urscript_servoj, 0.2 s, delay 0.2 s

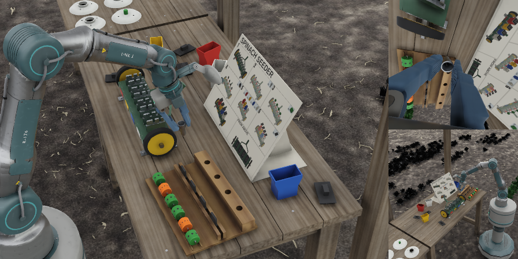R joints 1 18 105 -7 43 113, 591 -30 158, 24 -8 -97, 91 -33 25, 24. Torso joints 115. Base. Camera -196 -1028 1196, 49 59 -64, 74 -67 -5
servoj([0.0182, 0.3212, 1.8337, -0.1193, 0.7467, 1.9746])
rq_move(186)
set_torso([0.115])
set_base([0.000, 0.000, 0.0000])

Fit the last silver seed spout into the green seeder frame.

servoj([-0.1890, 0.2378, 1.9056, -0.2861, 0.7078, 2.3250])
rq_move(199)
